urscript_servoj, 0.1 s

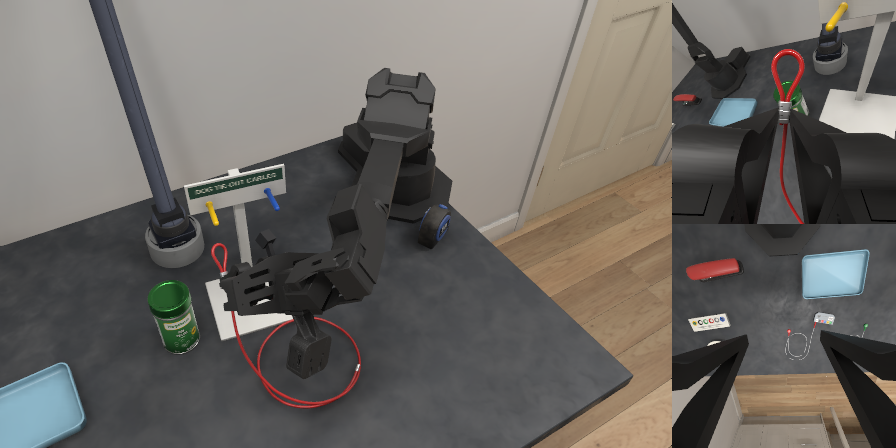R joints 1 -18 90 -1 110 -1, 301 -470 320, -4 -1 -100, -1 100 -1, 66. L joints 44 40 50 56 102 53, 305 7 208, -71 -45 -54, -24 88 -41, 10. Camera 786 -118 774, -62 37 -69, 50 87 1
servoj([0.0100, -0.3164, 1.5764, -0.0137, 1.9199, -0.0095]) # right
rq_move(0) # right
servoj([0.7609, 0.6976, 0.8788, 0.9831, 1.7753, 0.9224]) # left
rq_move(217) # left

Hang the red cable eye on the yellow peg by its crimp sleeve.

servoj([0.7609, 0.7371, 0.8781, 1.0896, 1.8337, 0.9421]) # left
rq_move(255) # left
